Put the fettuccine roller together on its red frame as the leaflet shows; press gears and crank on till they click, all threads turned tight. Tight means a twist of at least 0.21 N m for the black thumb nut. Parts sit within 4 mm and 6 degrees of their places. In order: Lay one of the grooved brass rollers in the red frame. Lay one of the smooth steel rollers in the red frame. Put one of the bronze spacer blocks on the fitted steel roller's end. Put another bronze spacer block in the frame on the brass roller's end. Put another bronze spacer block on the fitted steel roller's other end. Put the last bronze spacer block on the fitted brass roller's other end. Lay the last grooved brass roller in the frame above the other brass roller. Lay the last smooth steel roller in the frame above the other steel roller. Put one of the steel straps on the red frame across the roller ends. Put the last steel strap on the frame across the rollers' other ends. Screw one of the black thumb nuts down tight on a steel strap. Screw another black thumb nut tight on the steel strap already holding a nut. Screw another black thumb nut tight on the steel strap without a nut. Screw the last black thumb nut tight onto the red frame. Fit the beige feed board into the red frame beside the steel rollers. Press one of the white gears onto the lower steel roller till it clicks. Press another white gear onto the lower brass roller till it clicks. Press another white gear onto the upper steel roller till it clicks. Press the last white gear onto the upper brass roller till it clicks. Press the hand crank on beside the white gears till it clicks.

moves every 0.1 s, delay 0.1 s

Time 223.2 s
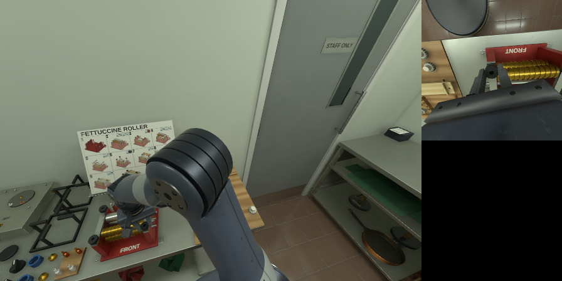C536 R434653318499600500403499475028e492540287

R501500500500560500500
R501500500500560500500
R501500500500559500500
R501500500500559500500
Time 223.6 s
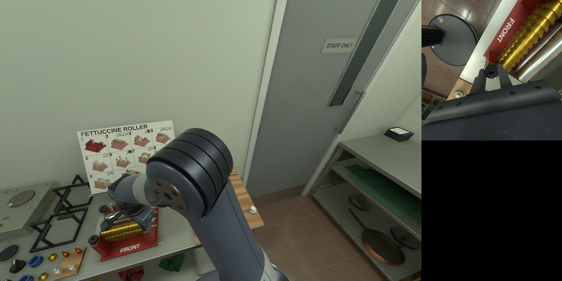C536 R434653318499600500420499560028e492540287

R501500500500560500500
R501500500500560500500
R501500500500560500500
R501500500500561500500
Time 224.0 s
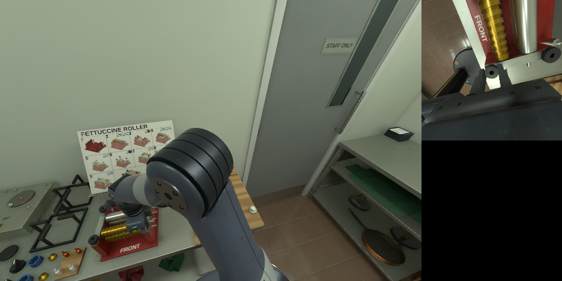C536 R435653318499600500497500600028e492540287

R501500500500560500500
R501500500500560500500
R501500500499560500500
R501500500499560500500
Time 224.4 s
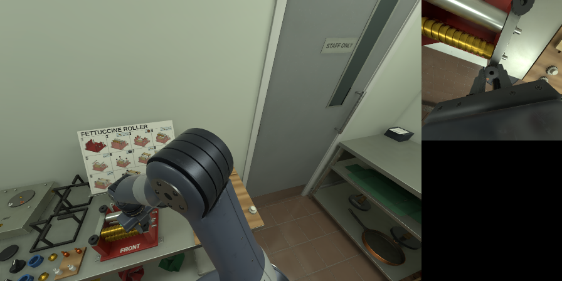C536 R435653318499600500576501564028e492540287

R501500500500560500500
R501500500500560500500
R501500500500560500500
R501500501500560500500
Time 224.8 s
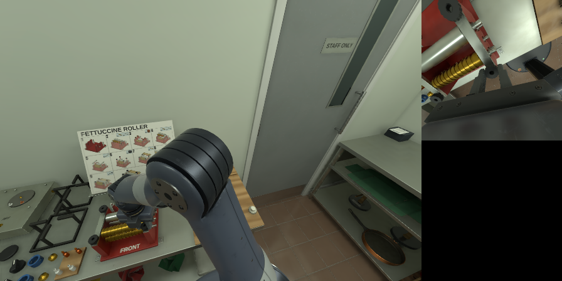C536 R434654318499600500598501480028e492540287

R501500501500560500500
R501500500500560500500
R501500500500560500500
R501500500500559500500
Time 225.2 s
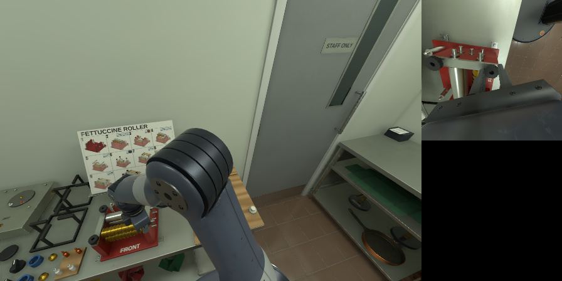C536 R434654318499600500546501411028e492540287

R502500500499558500500
R502500500499548500500
R502500500500535500500
R502500500500518500500
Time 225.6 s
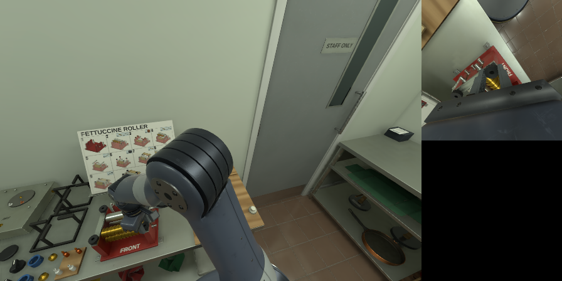C536 R434654318499600500477500403028e492540287

R502499500499506500500
hold
hold
R501499500500487500510
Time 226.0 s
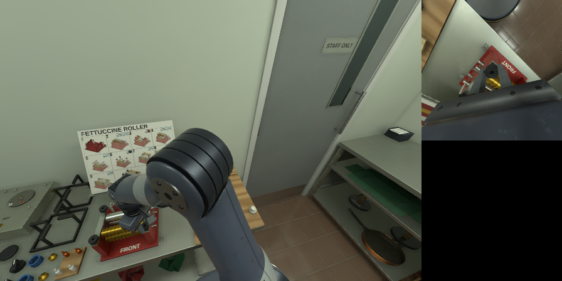C536 R435654318499600500471500404028e492540287

R501499500500472500507
R501500500500457500500
R501500500500446500500
R501499500500441500500
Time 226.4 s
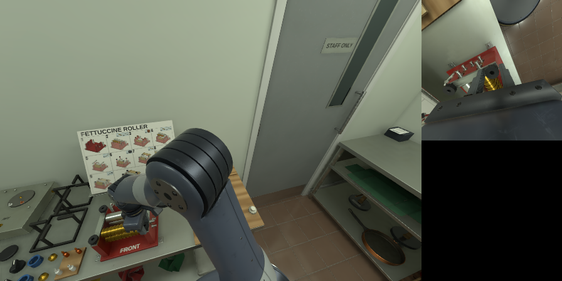C536 R434654318499600500530501405035e492540287

R501499500500441500500
R501499500500440500500
R501499499499440500500
R501499499499440500500
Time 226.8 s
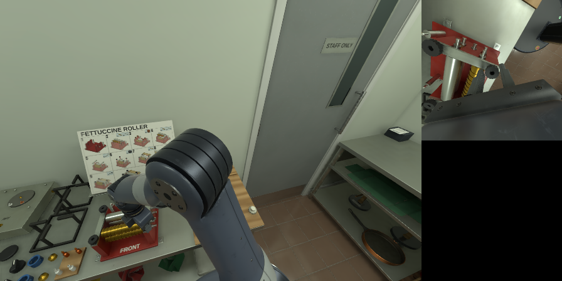C536 R434654318499600500593501463035e492540287

R501500500500440501500
R502500500500441501500
R502499500500441500500
R501499500500440500500
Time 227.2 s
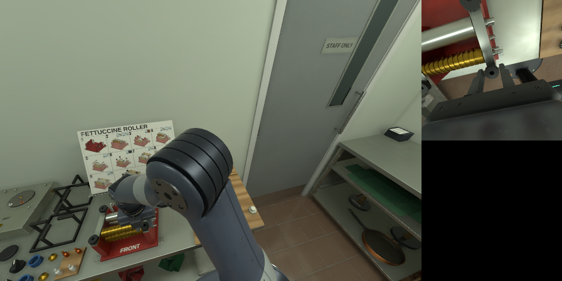C536 R435654318499600500587501550035e492540287

R501500500500440500500
R501500500500440500500
R501499500500440501500
R501499500500440501500
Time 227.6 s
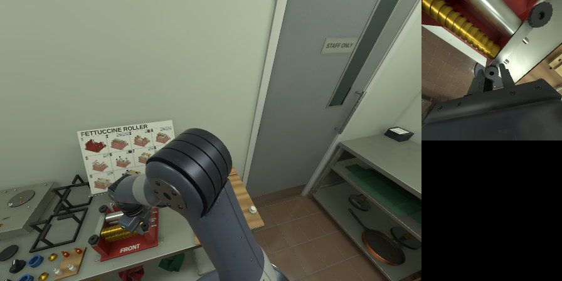C536 R434654318499600499515501599035e492540287

R502499500500440500500
R501499500501441500500
R501499500500440501500
R501499500500440500500
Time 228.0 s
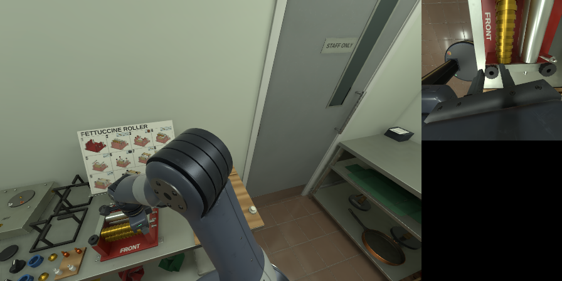C536 R434654318499600500432499573035e492540287

R502500500500440500500
R501500500500440501500
R501499500500440501500
R501499500501440500500
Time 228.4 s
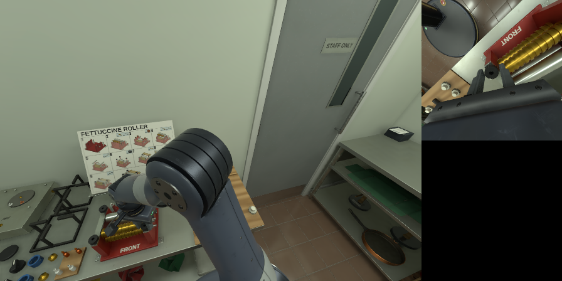C536 R434654318499600499400499492035e492540287

R501499500501442500500
R501500500500453500500
R501500500499468500481
R502499500500495500500
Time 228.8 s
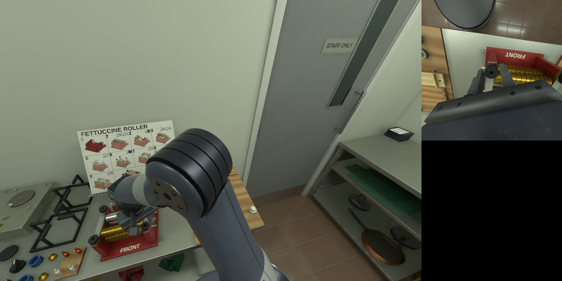C536 R434654318499600500429499430030e492540287

R502499500500519501500
R502499500500540500500
R502499499500554500500
R501499499500559500500
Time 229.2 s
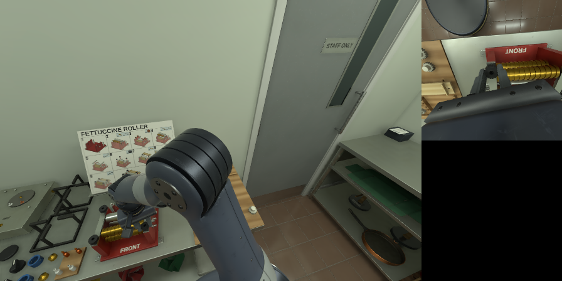C536 R435654318499600500403499474027e492540287

R501499499500560500500
R501499499500560500500
R501499499500561500500
R501499500500561500500
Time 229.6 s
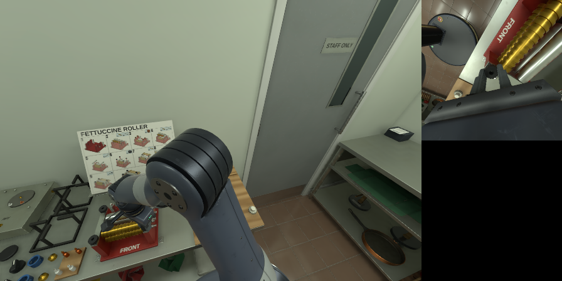C536 R435654318499600500420499560027e492540287

R501499500499560500500
R501499500500559500500
R501499500500560500500
R500499500499560500500
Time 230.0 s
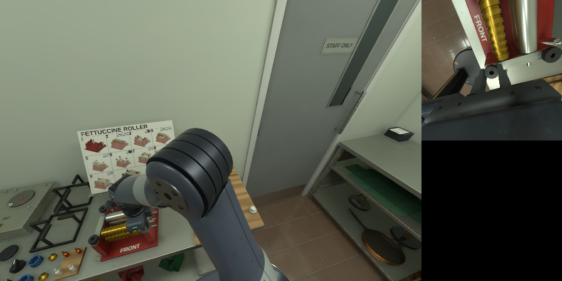C536 R435654318499600500498500600027e492540287

R500499500499559500500
R500499500499559500500
R500499500499560500500
R501499500499560500500
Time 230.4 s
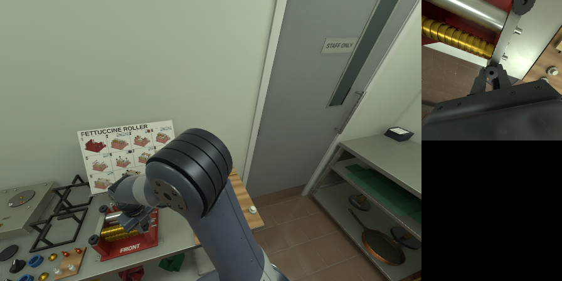C536 R435654318499600500577501564027e492540287

R501499501500560500500
R501499501500560500500
R501499501500560500500
R501499501500560500500
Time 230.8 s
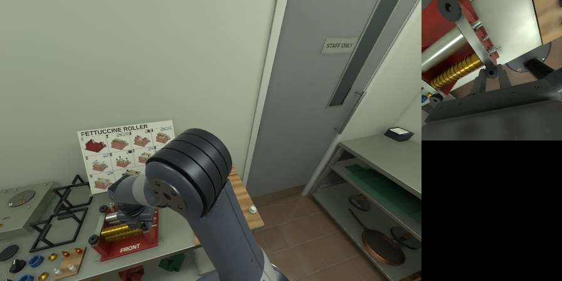C536 R435654318499600500598501480027e492540287

R501499501500560500500
R501499501500559500500
R501499501500560500500
R502499500500560500500
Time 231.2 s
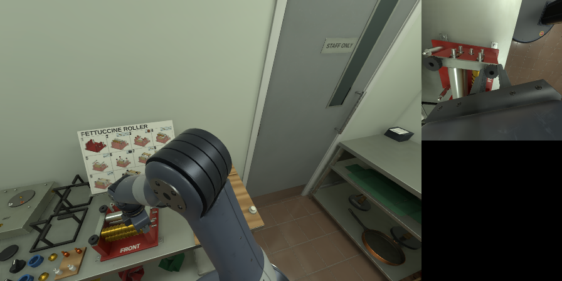C536 R434654318499600500546500411027e492540287

R502499500500558500500
R502499500500548500500
R502499500500534500500
R502499500500519500500
